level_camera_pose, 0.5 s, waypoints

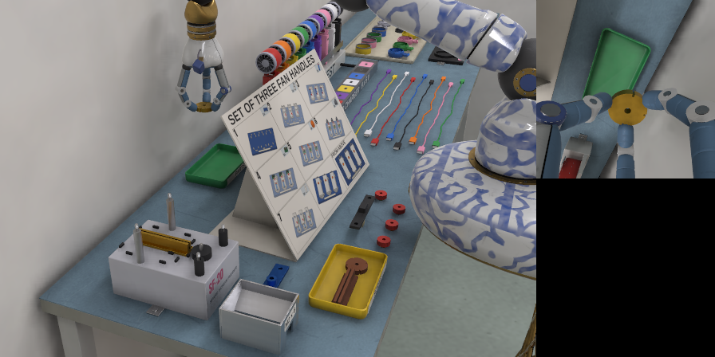R -136 538 1302, 0 100 1, -86 -1 50, 34, tips 0 -24 146, 24 14 145, -21 12 146. Base. Camera 714, 0 49 87, 100 0 0
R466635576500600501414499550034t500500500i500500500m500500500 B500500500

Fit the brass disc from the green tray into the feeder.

R467618569501600501417500556020t500506498i492496498m508496497
